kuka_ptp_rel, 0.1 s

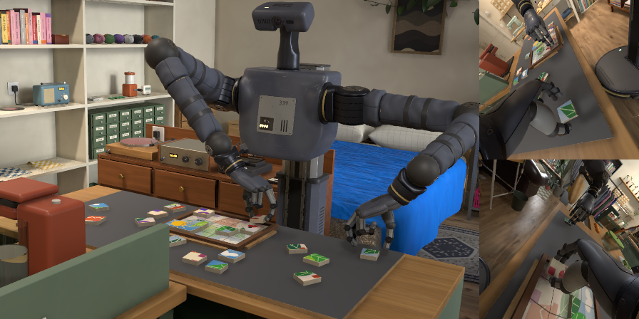R joints 116 6 -138 115 -48 -6 152, 372 90 53, 0 14 -99, 3 99 14, 34, tips 15 23 124, 23 72 125, 6 72 125, -10 42 56, -22 42 51. L joints 81 90 -98 102 125 -64 -82, 388 402 47, 0 0 -100, -16 99 0, 59, tips 15 -10 124, 24 -84 126, 6 -83 126, -10 -40 66, -21 -39 59. Torso joints 695. Base. Camera 1718 781 540, -85 -48 -22, -50 87 3

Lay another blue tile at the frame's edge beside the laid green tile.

R: PTP_REL {A1 -0.19, A2 0.09, A3 0.05, A4 0.17, A5 3.83, A6 -0.20, A7 -3.80}
R: GRIP(19.7)
L: PTP_REL {A1 -0.12, A2 0.04, A3 -0.11, A4 0.02, A5 -0.03, A6 0.31, A7 0.07}
L: GRIP(58.4)
